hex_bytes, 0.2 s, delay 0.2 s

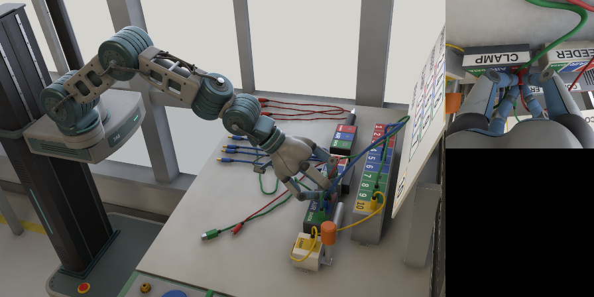R 156 704 772, 68 70 -22, 71 -56 44, 6, tips 0 -16 155, 18 0 157, 0 9 153, -8 0 152. Base. Camera 1634, -7 59 81, 99 12 0

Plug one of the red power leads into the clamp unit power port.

7ED8197BF800800800FFF800800800800800800800800800800800800800800800
